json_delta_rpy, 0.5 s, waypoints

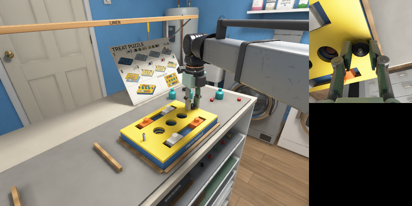R 674 -366 68, 0 0 -100, -32 -95 0, 28. Camera 355 143 387, 64 -61 -46, -71 -71 -4

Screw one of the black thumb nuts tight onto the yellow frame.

{"arm": {"position": {"x": -0.4, "y": -0.1, "z": -0.2}, "rotation": {"roll": 0.0, "pitch": 0.0, "yaw": 11.8}, "grip": 0.40}}
